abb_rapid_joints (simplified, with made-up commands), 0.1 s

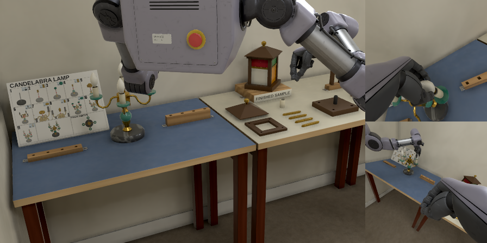R joints 4 47 129 83 -83 -6, 395 -256 376, -21 25 -94, 66 75 5, 0, tips 15 41 124, 21 52 125, 5 49 125, -12 41 60, -27 39 55. L joints 29 7 81 -20 -84 44, 604 395 296, 0 0 -100, -67 -74 0, 25, tips 15 -26 124, 22 -66 125, 5 -66 125, -11 -40 60, -27 -38 54. Torso joints 710. Base. Camera -1037 -350 831, 86 31 -40, 32 -95 -5
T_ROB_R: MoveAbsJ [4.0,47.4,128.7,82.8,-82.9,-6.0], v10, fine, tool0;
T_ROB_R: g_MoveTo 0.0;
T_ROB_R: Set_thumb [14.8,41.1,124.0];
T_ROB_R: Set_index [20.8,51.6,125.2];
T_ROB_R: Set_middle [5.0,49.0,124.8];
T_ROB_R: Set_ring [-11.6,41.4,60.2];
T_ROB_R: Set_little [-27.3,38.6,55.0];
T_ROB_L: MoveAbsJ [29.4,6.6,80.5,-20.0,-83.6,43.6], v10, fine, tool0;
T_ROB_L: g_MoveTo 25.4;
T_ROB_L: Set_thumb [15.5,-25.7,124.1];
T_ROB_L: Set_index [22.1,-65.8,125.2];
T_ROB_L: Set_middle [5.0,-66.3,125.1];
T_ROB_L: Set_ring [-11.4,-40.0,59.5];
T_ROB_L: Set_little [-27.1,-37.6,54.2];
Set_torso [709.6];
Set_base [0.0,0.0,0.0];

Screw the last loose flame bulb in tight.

T_ROB_R: MoveAbsJ [4.0,47.2,128.7,82.7,-83.0,-5.9], v10, fine, tool0;
T_ROB_R: Set_thumb [15.8,45.1,122.9];
T_ROB_R: Set_index [20.8,49.3,124.5];
T_ROB_R: Set_middle [5.0,48.7,123.9];
T_ROB_R: Set_ring [-11.5,41.4,60.3];
T_ROB_R: Set_little [-27.3,38.6,55.1];
T_ROB_L: MoveAbsJ [25.4,13.7,88.2,1.9,-78.5,18.0], v1000, fine, tool0;
T_ROB_L: g_MoveTo 10.6;
T_ROB_L: Set_thumb [15.5,-39.8,120.4];
T_ROB_L: Set_index [21.7,-59.9,123.8];
T_ROB_L: Set_middle [5.0,-59.8,122.7];
T_ROB_L: Set_ring [-11.4,-40.9,57.1];
T_ROB_L: Set_little [-27.2,-38.7,52.2];
